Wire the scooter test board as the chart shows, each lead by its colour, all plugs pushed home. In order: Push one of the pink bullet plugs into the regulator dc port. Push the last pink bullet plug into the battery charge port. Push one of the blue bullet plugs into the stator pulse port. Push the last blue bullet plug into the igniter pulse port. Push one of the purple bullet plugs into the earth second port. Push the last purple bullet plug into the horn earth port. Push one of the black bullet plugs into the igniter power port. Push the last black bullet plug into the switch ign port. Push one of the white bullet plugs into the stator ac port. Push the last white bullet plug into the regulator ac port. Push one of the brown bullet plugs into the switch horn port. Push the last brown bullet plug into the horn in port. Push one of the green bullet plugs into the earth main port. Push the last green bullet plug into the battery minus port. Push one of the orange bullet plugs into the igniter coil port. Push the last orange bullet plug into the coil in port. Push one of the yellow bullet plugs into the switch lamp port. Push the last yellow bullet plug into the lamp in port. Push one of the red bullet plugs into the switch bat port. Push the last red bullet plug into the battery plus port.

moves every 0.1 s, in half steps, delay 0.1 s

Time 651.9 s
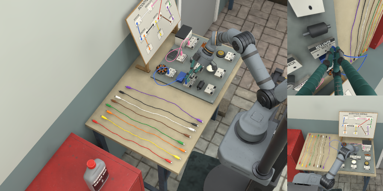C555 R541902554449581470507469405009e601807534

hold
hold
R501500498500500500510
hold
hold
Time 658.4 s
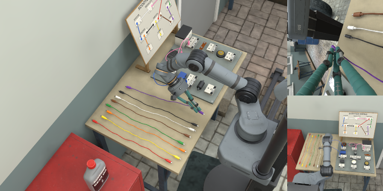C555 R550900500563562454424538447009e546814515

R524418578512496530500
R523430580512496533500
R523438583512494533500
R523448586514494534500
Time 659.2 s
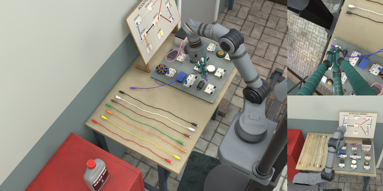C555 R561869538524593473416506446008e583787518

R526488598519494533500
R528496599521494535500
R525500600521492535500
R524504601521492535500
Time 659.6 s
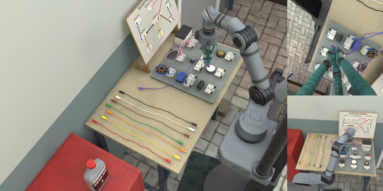C555 R566866557504599485418494443008e598786521

R524504601522494533500
R527504601522494533500
R525504603524494534500
R524510604525496533500e556538532
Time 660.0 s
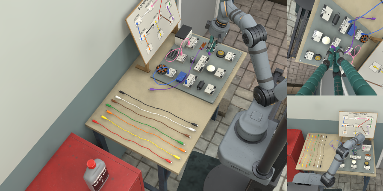C555 R572867579480598499425484436008e610789526

R525516603526496531500e552540534
R524528604525496530500e545546544
R521542604521496528500
R518570592518498522500
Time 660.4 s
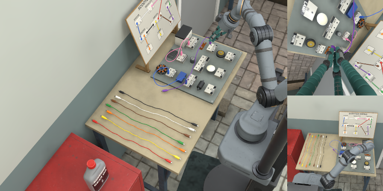C555 R579871604455588515433478429008e621798535

R513592570513498516500
R509586540509500508500
R501568518
R499546504503502503500
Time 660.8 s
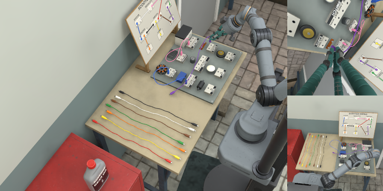C555 R582887619445581522437477425008e626814546

R496530499
R498516499
hold
hold
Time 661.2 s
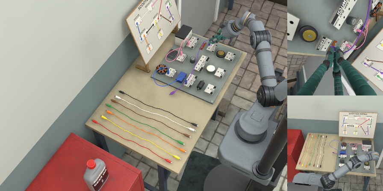C555 R582895620444580523437478425008e626818546

hold
hold
R501508498495500503500
R503516500491500505500
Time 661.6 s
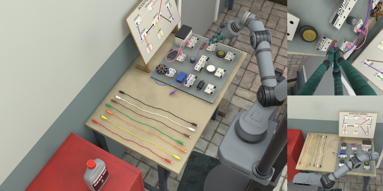C555 R582895620444580523437478426008e626818546

R503520500493500505500
R500518497497500503500
R501514498
R500510500
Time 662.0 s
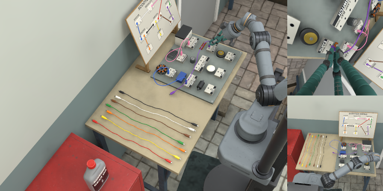C555 R582898620442579520438472427008e627822549

R502512501
R500514500
R503520500
R501524498
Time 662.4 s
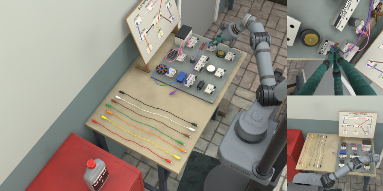C555 R583900620441578520438472427008e627823549

R501526498
R501528498
R501524498
R501516498
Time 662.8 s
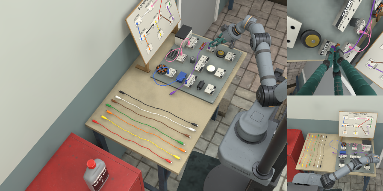C555 R583902620440578521438472427008e628825549

R501508498
R498500499
R498498499
hold
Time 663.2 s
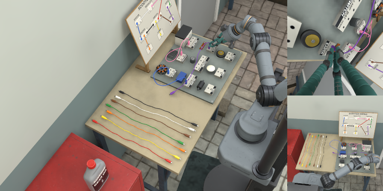C555 R583902620441578520438472427008e627824549

hold
hold
R500498500500500500510
hold
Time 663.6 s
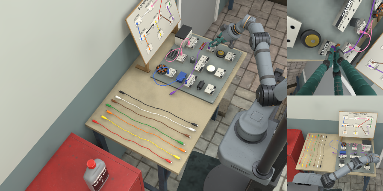C555 R583902620442579520438472427008e627824549

hold
hold
hold
hold
R508490496
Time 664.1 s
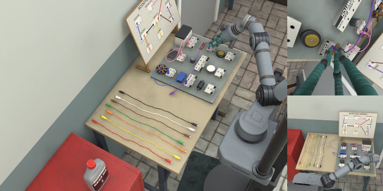C555 R583902620442579520438472427018e627824549

R516476493
R523448488497500500500
R519422479494504501505
R504402473486514502500
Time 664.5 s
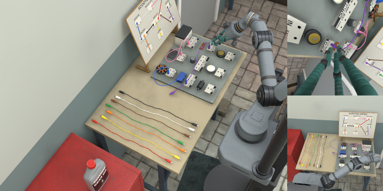C555 R586896618441579520438472427018e629819547

R484394462476522504500e491432467
R466412447465534505500e482436462
R453436434457542506500
R445458428454546506500
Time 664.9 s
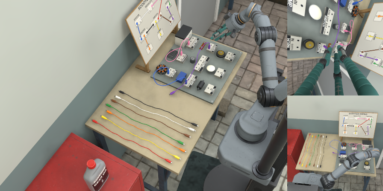C555 R582873608443580516425457450023e628804539

R441474424452550505500
R440486421451550504500
R442492422452550502500
R441494424453550501500
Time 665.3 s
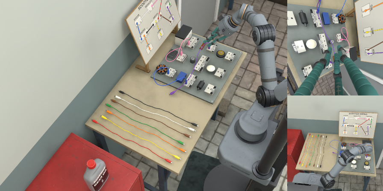C555 R571868594444582510417445492023e621792530

R442496425452550500500
R442498425453550498500
R441498427454552496500
R441498427454552496500
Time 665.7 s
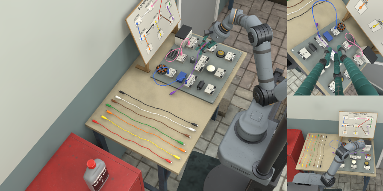C555 R557867575447585502426453548023e614785522

R441500427455554495500
R442506428457554493500e470488476
R444514429457552493500
R447526435455554492500
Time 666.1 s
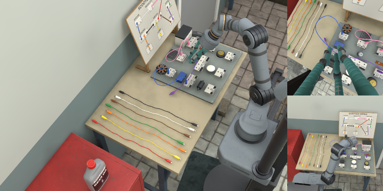C555 R544868559450586495453478585023e606780516

R450540441456554491500
R456564452460552489500
R468582464463548488500
R474596474469542491500
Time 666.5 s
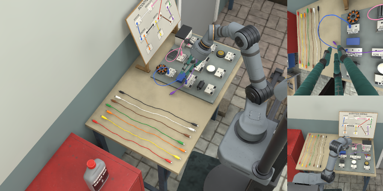C555 R533879547453587487491510599023e597781516

R478604482478532492500
R484588487488518496500
R488566490496508499500
R491542495
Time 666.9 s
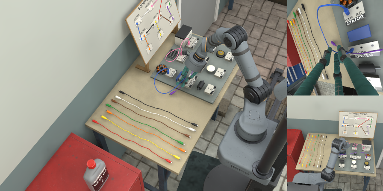C555 R529898544454587483511524596023e587789524

R493526497
R497512500501500498500
R499504502
hold
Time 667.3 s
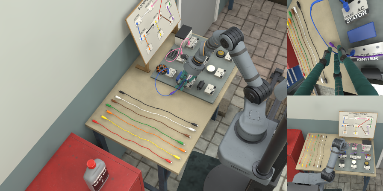C555 R527904543454587483512524596023e584793526

hold
hold
R498500499
R488502496500502500500
R478506490500504500500
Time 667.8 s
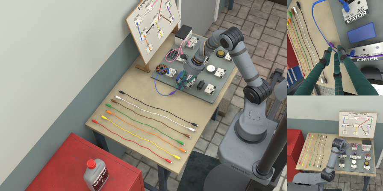C555 R527904543454587484512524596023e583793526

R472514487501504498500
R473520489501504498500
R481518492
R491512498
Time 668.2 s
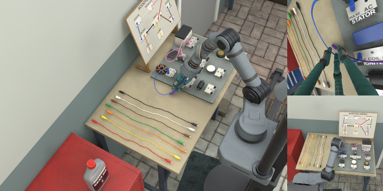C555 R522907540455588485515524596023e579794525

R497508500
R498506499500500500497
R500506500
R500506500
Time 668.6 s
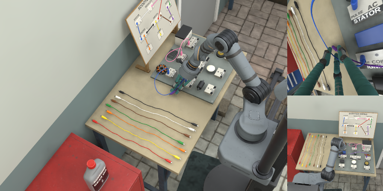C555 R521909540455588485515524596023e577796526

hold
hold
hold
R500500500500500500488
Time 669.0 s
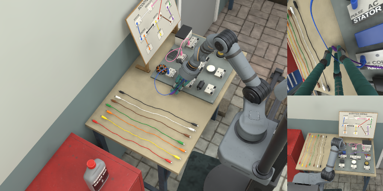C555 R521910540455588485515524596020e577797526

hold
hold
R500502500
hold
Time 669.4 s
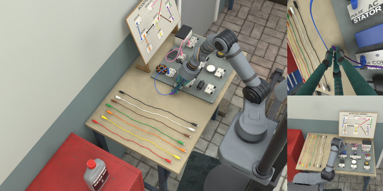C555 R521910540455588485515524596010e577797526

hold
hold
hold
R500486500e509494492
R502468501
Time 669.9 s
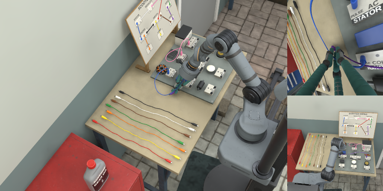C555 R521910540455588485515524596009e577797526

R508440506503496500500
R517418511506490502500
R528402520513480506500
R543396527521468506500
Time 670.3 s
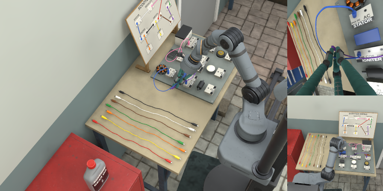C555 R523895542454588487510520597009e582789522

R550404530529456508500
R552416534534448509500
R558430539537444509500
R568444547539444509500
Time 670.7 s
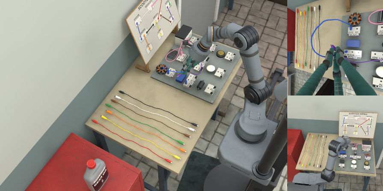C555 R534876549452587491476497597010e596780514

R574458552539444509500
R577468557541446507500
R579480556539448506500
R552492534523466503500
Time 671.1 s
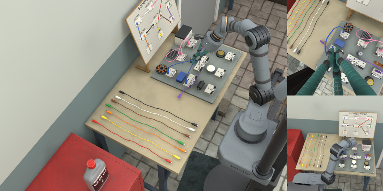C555 R550867560450587498441468574007e608779513

R516502513507488501500
hold
hold
hold
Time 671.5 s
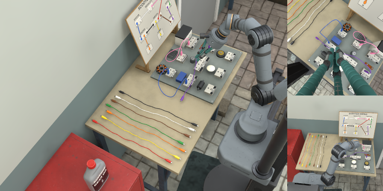C555 R554867563450586498434463565007e612780515

hold
R500500500
hold
R500500500
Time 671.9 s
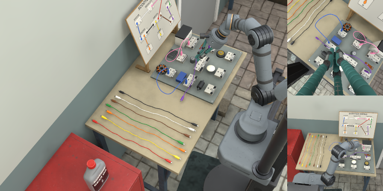C555 R555867563450586498434463565007e612780514

hold
hold
hold
hold
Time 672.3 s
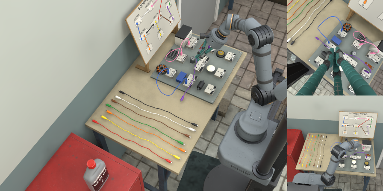C555 R555867563450586498434463565007e612780514

hold
hold
hold
hold
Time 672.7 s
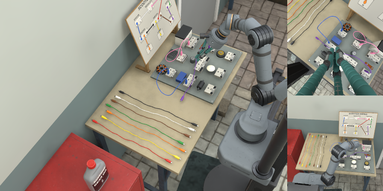C555 R555867563450586498434463565007e612780515

hold
R493500489500500500517
R486500476
R474502453494502498500
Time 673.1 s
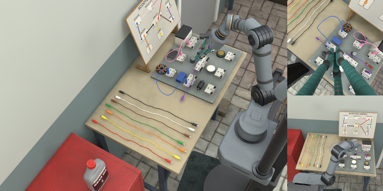C555 R554867562450586498434463565011e611779514

R461506433485506493500
R455524428474512487500
R456546434462518480500
R465568451458520476500
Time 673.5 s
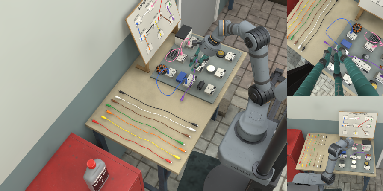C555 R545871548455589489436477574024e606778510

R474586469459522475500
R480594477463522473500
R482594481467518474500
R484582482478512482500
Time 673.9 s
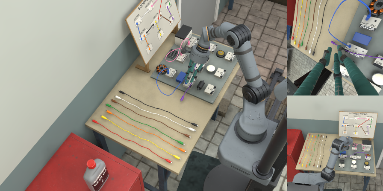C555 R540890541470589467449514585024e590786523

R487566484492506491500
R494544488498504496500
R496526492
R497512497
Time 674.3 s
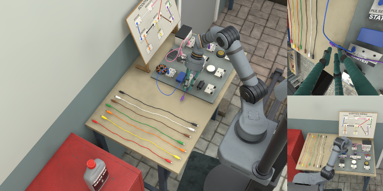C555 R537903538474589461454524586024e580796531

R498504499
hold
hold
R495504491e502504494
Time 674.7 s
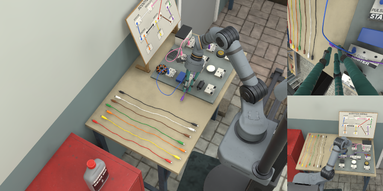C555 R537904537474589462454524586024e580796531

R487508482502500501500
R485514477
R485518477
R490516484
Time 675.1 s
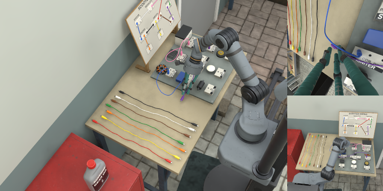C555 R534906533474589462454523586024e579797530

R496512492
R500510497
R498508499500500500497
R499506502
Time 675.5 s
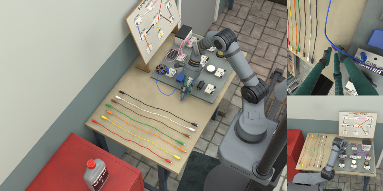C555 R533909532474589462454523586024e577798530

R499504502
R500502500
R500502500
hold
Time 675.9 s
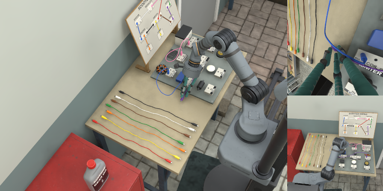C555 R533910532474589462454523586021e577799530

R500500500500500500487
hold
hold
hold
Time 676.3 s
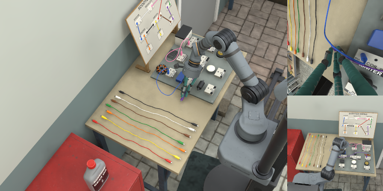C555 R533910532474589462454523586011e577799530

hold
hold
R500500500500500500516
hold
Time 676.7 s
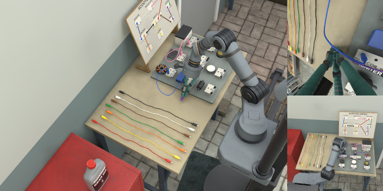C555 R533910532474589462454523586008e577799530

hold
hold
hold
hold
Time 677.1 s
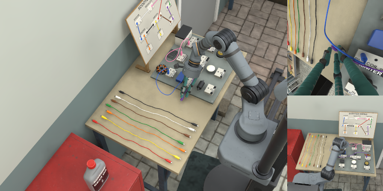C555 R533910532474589462454523586024e577799530

R502492504
R507476511
R514470521
R519476528
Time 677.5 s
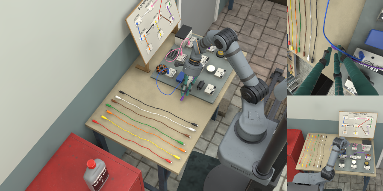C555 R534906533474589463454523586024e578797530

R516486525
R507494513
hold
hold
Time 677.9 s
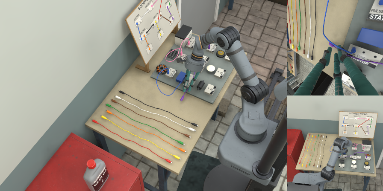C555 R537904538474589462454523586024e581797531

hold
hold
hold
R493504489499498502500
R486510479
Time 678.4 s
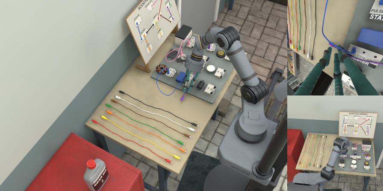C555 R537904537474589462454523586024e581797531

R483516476
R486520479499500502500
R491516485
R496512492
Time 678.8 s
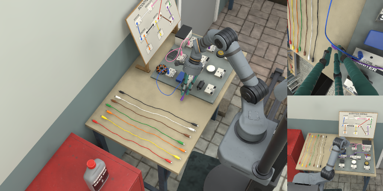C555 R534906533473588461453523585024e578798530

R498510496
R498508499500500500497
R500506500
R499506502
